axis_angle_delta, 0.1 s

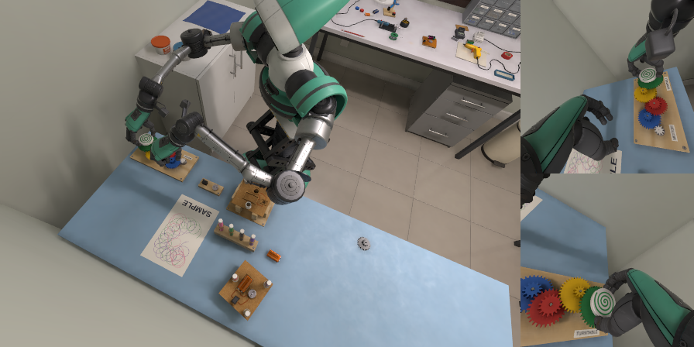R 624 -86 909, 0 -1 -100, 96 26 -1, 48, tips 15 16 124, 24 80 125, 7 79 125, -10 43 56, -22 42 51. L 556 103 988, -1 0 -100, -95 31 1, 33, tips 15 -23 124, 24 -71 125, 6 -71 125, -10 -40 66, -21 -39 59. Base. Camera 513 625 1721, -26 -41 -87, -90 43 7

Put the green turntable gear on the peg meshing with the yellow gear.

right position: 0.0 0.0 -0.2; gripper: 4.3; thumb: 0.0 -0.1 0.0; index: 0.0 -0.1 0.0; middle: 0.0 -0.1 0.0; ring: 0.0 0.0 0.0; little: 0.1 0.0 0.0
left position: 0.0 0.0 0.0; gripper: 3.3; index: 0.0 0.0 0.0; middle: 0.0 0.0 0.0; ring: 0.0 0.0 0.0; little: 0.0 0.0 -0.1
base: 0.0 0.0 0.0
